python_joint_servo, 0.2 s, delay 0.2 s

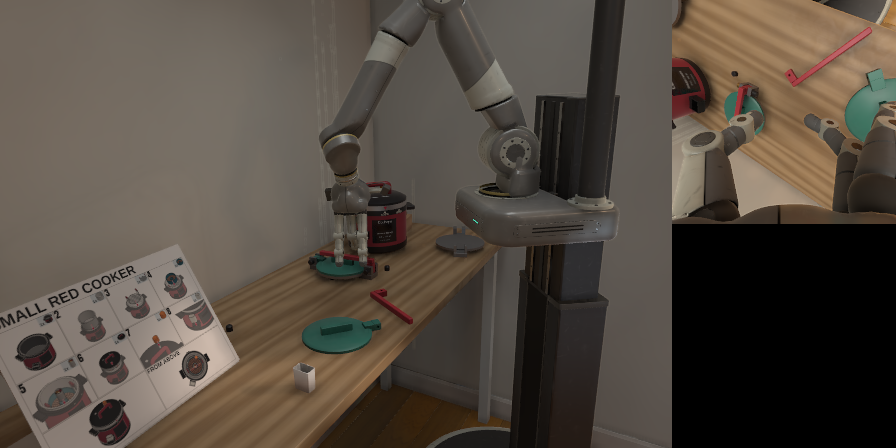R joints 8 20 3 130 -44 51 -65, 408 -123 203, -18 -32 -93, 29 89 -36, 56, tips 0 -41 175, 30 123 159, 0 38 178, -30 125 157. Torso joints 894. Base. Camera 553 1142 607, -6 -96 -28, -100 8 -5
arm.servo_j([0.140, 0.347, 0.057, 2.268, -0.763, 0.894, -1.137])
arm.gripper.move(0.056)
arm.move_thumb(0.000, -0.041, 0.175)
arm.move_index(0.030, 0.123, 0.159)
arm.move_middle(0.000, 0.038, 0.178)
arm.move_ring(-0.030, 0.125, 0.157)
torso.move(0.894)
base.move(0.000, 0.000, 0.000)

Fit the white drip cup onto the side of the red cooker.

arm.servo_j([0.037, 0.527, 0.247, 2.103, -0.840, 1.055, -1.458])
arm.move_index(0.030, 0.125, 0.157)
arm.move_ring(-0.030, 0.124, 0.157)
